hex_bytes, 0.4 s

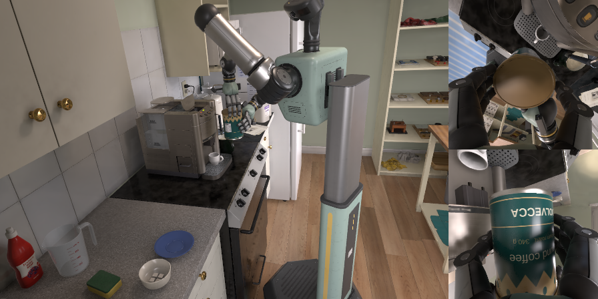R 3 529 1483, -69 41 -60, 66 0 -75, 92, tips 0 -55 145, 23 54 147, 0 55 146, -23 53 147. L -2 447 1477, -1 100 -2, -24 1 97, 105, tips 0 64 145, 23 -54 147, 0 -59 147, -23 -56 147. Base. Camera 790, -3 41 91, 100 9 0

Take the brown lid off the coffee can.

80080080080080080062F8008008008008008008008008008008008008008008008008008001F580081A7FD8007977FF8007BD7FF8007A47FE800800800
